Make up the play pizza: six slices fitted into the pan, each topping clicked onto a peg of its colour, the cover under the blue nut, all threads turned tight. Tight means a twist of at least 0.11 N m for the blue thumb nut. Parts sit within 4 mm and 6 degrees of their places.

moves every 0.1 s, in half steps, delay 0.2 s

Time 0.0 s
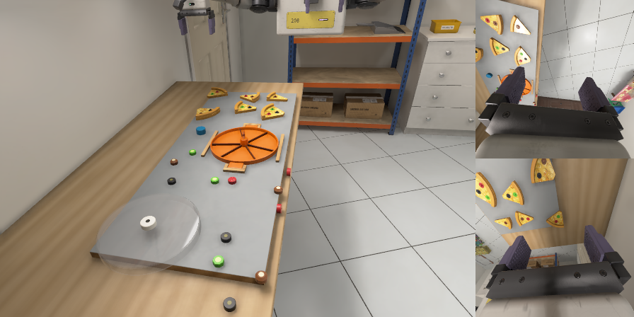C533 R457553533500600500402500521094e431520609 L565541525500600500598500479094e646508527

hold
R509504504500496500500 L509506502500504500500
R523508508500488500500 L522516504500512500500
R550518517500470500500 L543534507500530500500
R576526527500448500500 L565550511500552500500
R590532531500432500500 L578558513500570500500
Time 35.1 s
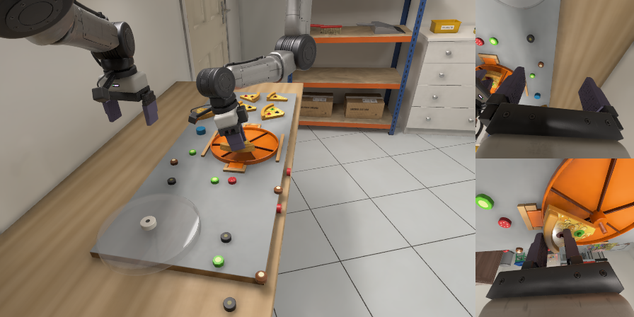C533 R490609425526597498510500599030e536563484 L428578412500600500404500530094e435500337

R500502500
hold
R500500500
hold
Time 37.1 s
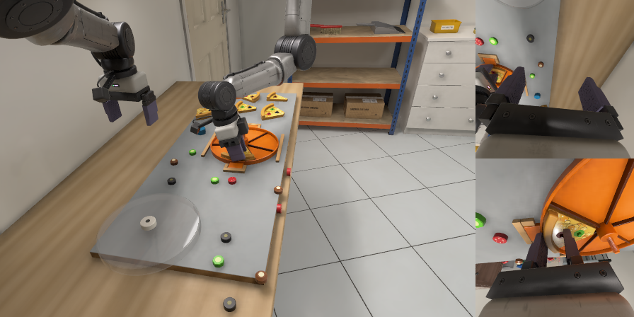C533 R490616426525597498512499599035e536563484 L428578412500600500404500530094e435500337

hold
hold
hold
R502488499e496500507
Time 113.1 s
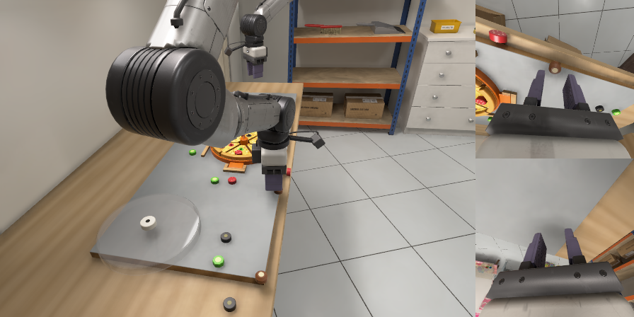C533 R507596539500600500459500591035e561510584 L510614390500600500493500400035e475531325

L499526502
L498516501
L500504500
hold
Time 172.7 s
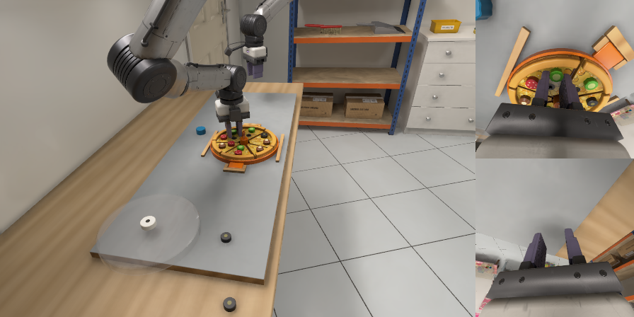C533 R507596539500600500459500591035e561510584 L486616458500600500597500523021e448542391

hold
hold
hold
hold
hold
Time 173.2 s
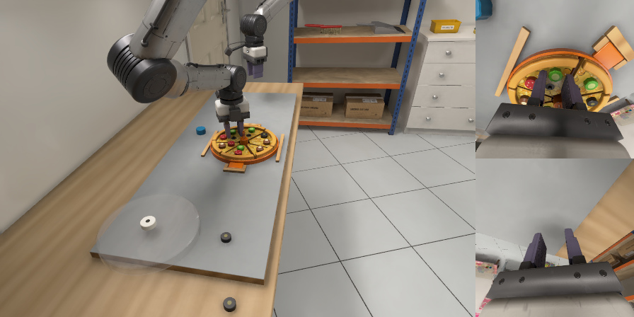C533 R507596539500600500459500591035e561510584 L486616458500600500597500523026e448542391

hold
L500484500
L501468496500500500508
L499450475
L499442451500498500500
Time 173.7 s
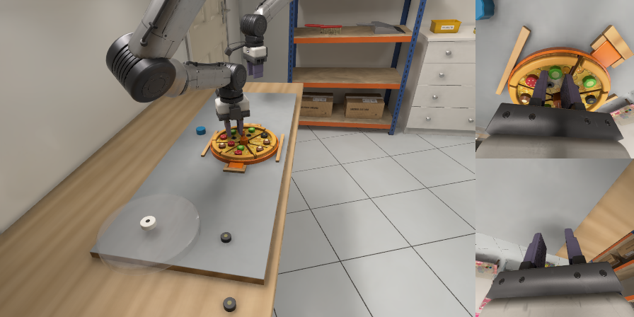C533 R507596539500600500459500591035e561510584 L486613458500600500597500523026e446541390

L497460416498496501500
L498488388498496499500e496482395
L499500378499496498500
L501502377500494500500
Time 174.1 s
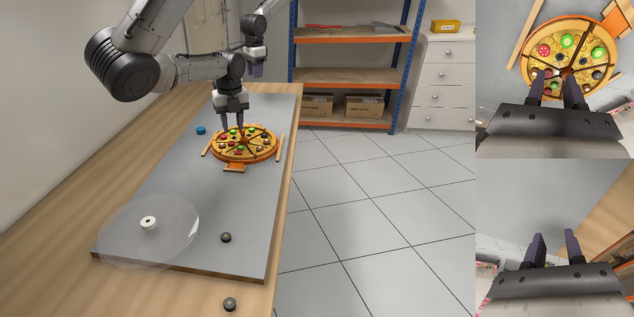C533 R507596539500600500459500591035e561510584 L485605441500600500597500525034e443536375

L499500378500494500500
L499500378500494500500
L499500378500494500500
L500502380498494501500
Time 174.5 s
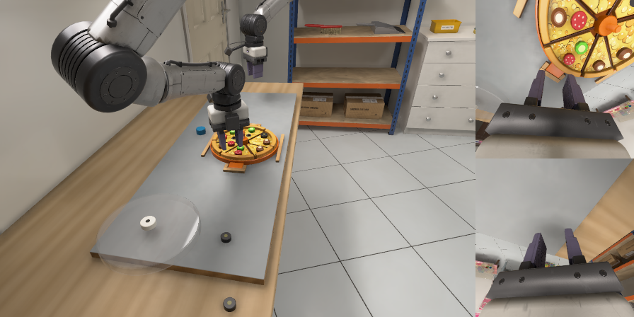C533 R507596539500600500459500591035e561510584 L485605418500600500596500529034e444531356

L499502378498494501500
L499500378500494500500
L498500380500494500500e563430399
L498500380500494500500e571428405
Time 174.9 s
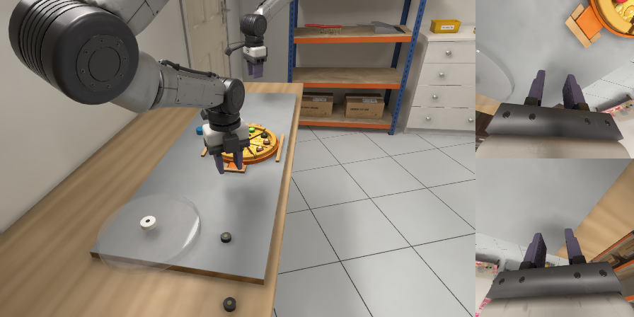C533 R507596539500600500459500591035e561510584 L484605389500600500594500534034e453515327

L501500377500494500500
L498504382500496500500
L497522399
L499542421500498500500
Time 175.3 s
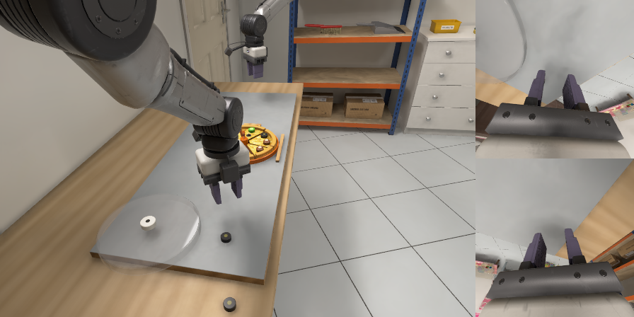C533 R507596538500600500459500591035e561510584 L484605366500600500593500537034e464503313

L501546458
L501536487
L499520502
hold
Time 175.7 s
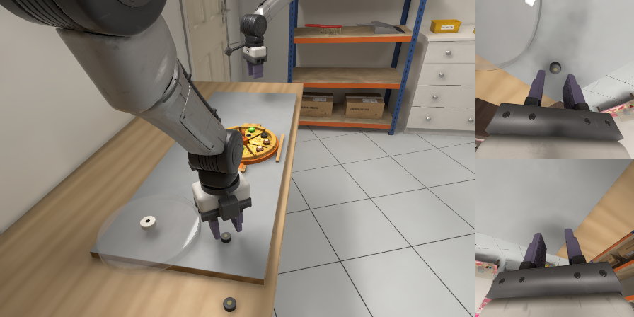C533 R507596539500600500459500591035e561510584 L483614352500600501592500538034e468500309

hold
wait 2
L500500500
hold
hold
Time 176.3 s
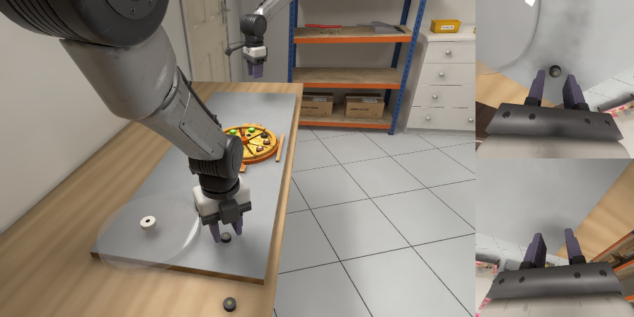C533 R507596539500600500459500591035e561510584 L483614352500600500592500538034e468500309

L500510500
L500522500
L500526500
L500522500
L500514500
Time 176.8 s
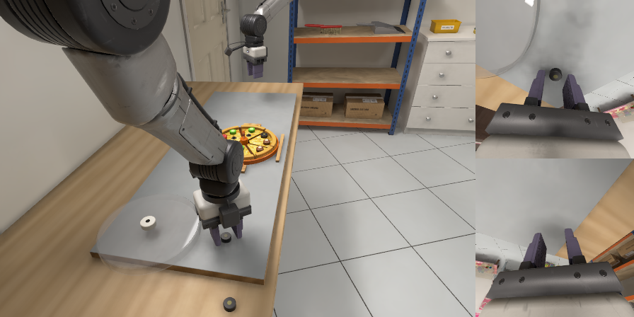C533 R507596539500600500459500591035e561510584 L483618352500600500592500538034e467503311

hold
hold
L499500498500500500478
hold
hold
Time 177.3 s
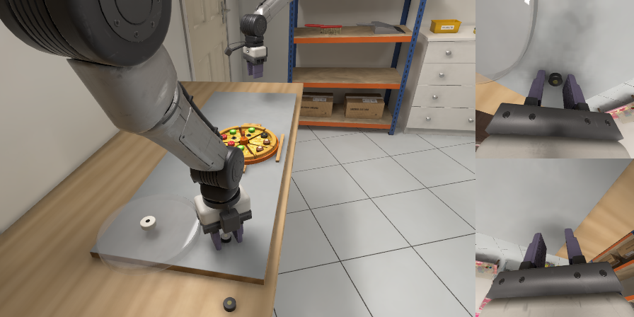C533 R507596539500600500459500591035e561510584 L483620352500600500592500538034e467505312

hold
hold
hold
hold
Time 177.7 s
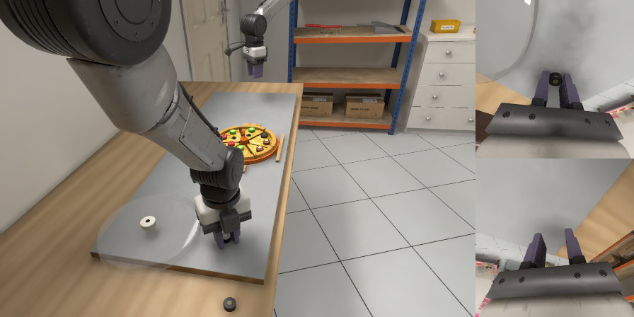C533 R507596539500600500459500591035e561510584 L483620352500600500592500538021e467505312

hold
L500484500
L501464502
L502434506500502500500
L503418518500506500500
L508438558500510500500
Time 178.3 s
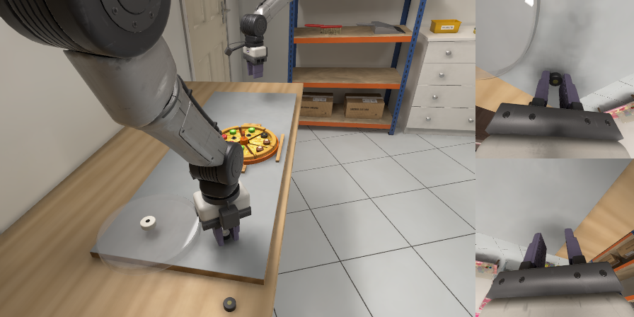C533 R507596539500600500459500591035e561510584 L483616353500600500592500538021e468502310

L511470599500514500500
L514492625500516500500
L514498625500518500500e440584575
L515500620500520500500
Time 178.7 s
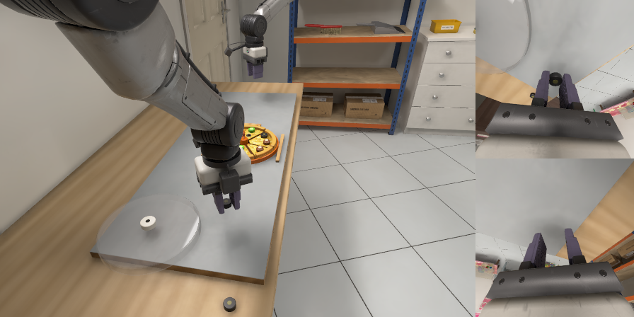C533 R507596539500600500459500591035e561510584 L485603367500600500595500530021e464504313

L513500623500520500500
L515500622500520500500
L515500622500522500500
L515500622500522500500
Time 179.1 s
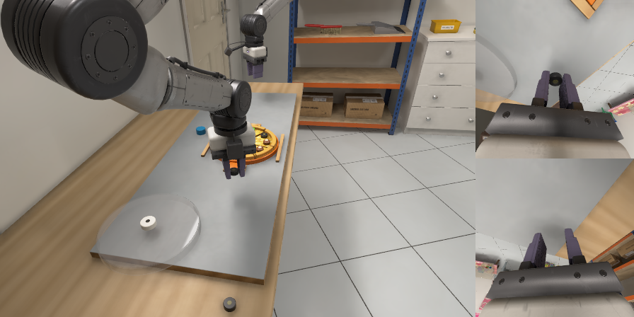C533 R507596539500600500459500591035e561510584 L489603394500600500599500516021e453522333

L513500623500522500500
L513500623502520499500
L513500621502518499500
L515500620500516500500
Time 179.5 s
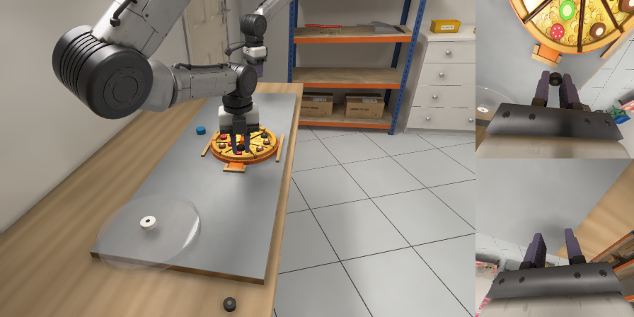C533 R507596539500600500459500591035e561510584 L492603420500600500600500500021e446535360

L514502619500516500500e504532619
L513516606500512500500e514528602
L512532586500508500500e521522581
L508538550
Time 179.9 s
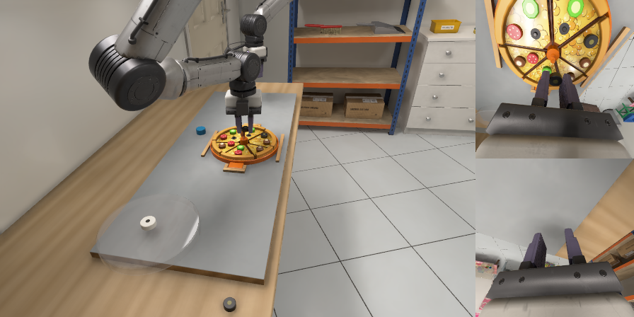C533 R507596539500600500459500591035e561510584 L496604446500600500599500488021e447542385

L502536516
L499522498
hold
hold
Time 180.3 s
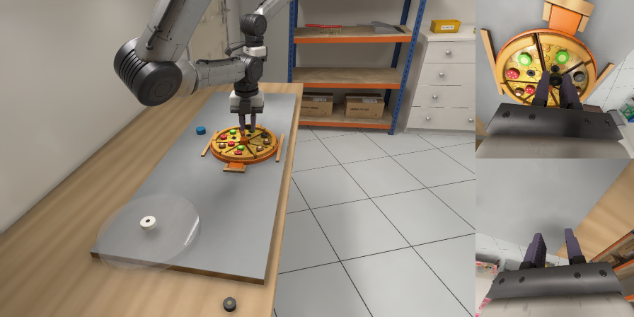C533 R507596539500600500459500591035e561510584 L497612455500600500599500485021e451544391

L500500500
hold
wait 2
L501506502
L501514502
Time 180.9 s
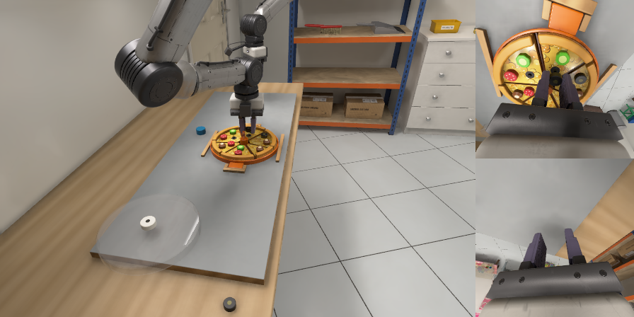C533 R507596539500600500459500591035e561510584 L497612454500600500599500485021e451544391

L501516502
L500514500
L500514500
L500514500
